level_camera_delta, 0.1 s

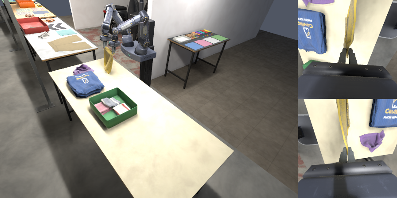R -441 773 1785, -13 98 -12, -72 -18 -67, 4. L -324 772 1656, -14 98 -12, 73 18 66, 9. Base. Camera 1045, 5 64 76, 100 -8 0

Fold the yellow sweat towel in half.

R483475485499502501496 L481476482499502501497 B500500500
